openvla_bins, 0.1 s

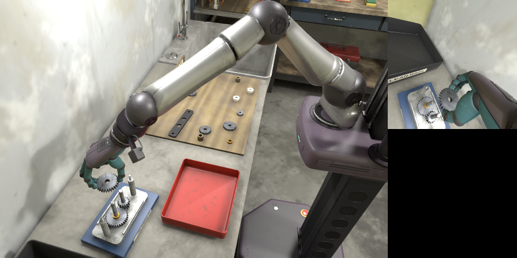R -227 134 790, -3 73 68, -97 14 -19, 48, tips 15 15 124, 23 78 125, 6 78 125, -11 42 56, -22 42 51. Base. Camera 1697, 1 -73 -68

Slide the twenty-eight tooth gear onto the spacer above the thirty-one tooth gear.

129 137 131 128 128 128 89 128 128 128 128 128 128 128 128 128 128 128 128 128 128 128 128 128 128
